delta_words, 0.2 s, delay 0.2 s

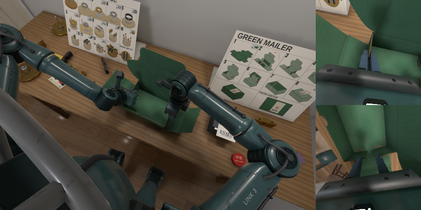R 81 568 240, -3 100 -2, 46 3 89, 40. L -99 603 356, 32 73 60, 89 0 -47, 6. Base. Camera 648, 3 90 43, 100 -3 0

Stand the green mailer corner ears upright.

R right 1 down 10 away 1 tipaway 2 tipright 1 close 4 L left 1 near 2 tipaway 0 open 18 B500500500
